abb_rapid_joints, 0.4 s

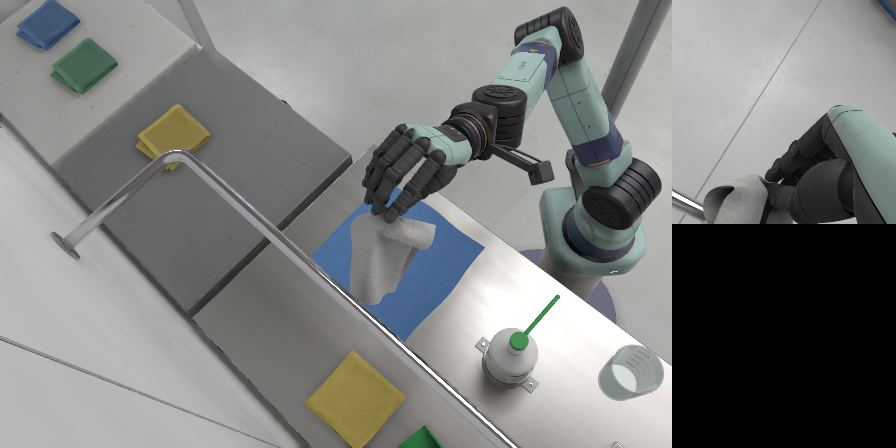R joints -45 -40 -57 76 -119 17 71, 306 -466 668, 69 -70 -17, 12 -12 99, 0, tips 15 38 125, 22 50 126, 4 50 126, -12 47 122, -27 48 109. Camera 616 -443 1295, -43 -12 -90, 1 99 -14
MoveAbsJ [-45.1,-39.5,-56.6,76.5,-119.1,16.8,71.5], vmax, fine, tool0;
g_MoveTo 0.0;
Set_thumb [14.6,37.7,125.1];
Set_index [21.8,50.0,125.6];
Set_middle [3.8,49.6,126.1];
Set_ring [-12.2,47.4,121.9];
Set_little [-27.4,48.5,109.5];

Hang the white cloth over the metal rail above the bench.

MoveAbsJ [-61.1,-39.1,-68.1,65.4,-122.8,14.8,70.4], vmax, fine, tool0;
Set_thumb [16.7,54.8,118.4];
Set_index [20.2,39.9,121.8];
Set_middle [4.4,44.6,123.6];
Set_ring [-12.2,47.3,121.9];
Set_little [-27.4,49.2,109.5];
